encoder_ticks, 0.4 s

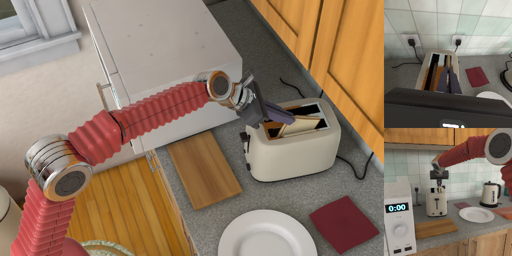R joints 4 23 79 -37 38 51, 787 -152 1154, 64 -42 -64, -55 -84 -1, 6. Camera 134 -594 2110, 36 50 -79, 75 -66 -7
2090,2308,2948,1624,2483,2632,6

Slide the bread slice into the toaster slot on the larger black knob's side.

2077,2280,3048,1482,2417,2782,7
